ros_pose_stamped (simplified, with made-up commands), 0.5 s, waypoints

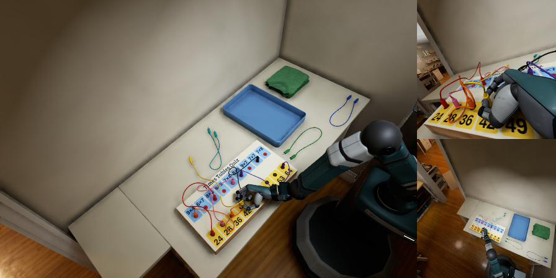R 452 -440 74, 87 -19 -46, -19 -98 5, 0, tips 17 36 106, 19 57 108, 7 46 62. Base. Camera 816 -186 1098, -42 -44 -79, -65 76 -8
pose: {position: {x: 0.4518, y: -0.4400, z: 0.0742}, orientation: {x: 0.850, y: -0.068, z: 0.517, w: 0.070}}
gripper: {position: 0.0005}
thumb: {thumb_x: 0.0171, thumb_y: 0.0360, thumb_z: 0.1056}
index: {index_x: 0.0187, index_y: 0.0572, index_z: 0.1082}
middle: {middle_x: 0.0066, middle_y: 0.0457, middle_z: 0.0621}
base: {forward: 0.0000, left: 0.0000, turn_left: 0.000}

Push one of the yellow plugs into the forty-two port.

pose: {position: {x: 0.4522, y: -0.4418, z: 0.0710}, orientation: {x: 0.878, y: -0.083, z: 0.471, w: 0.032}}
gripper: {position: 0.0000}
thumb: {thumb_x: 0.0203, thumb_y: 0.0537, thumb_z: 0.0956}
index: {index_x: 0.0221, index_y: 0.0401, index_z: 0.0971}
middle: {middle_x: 0.0064, middle_y: 0.0454, middle_z: 0.0628}
base: {forward: -0.0001, left: 0.0000, turn_left: 0.000}
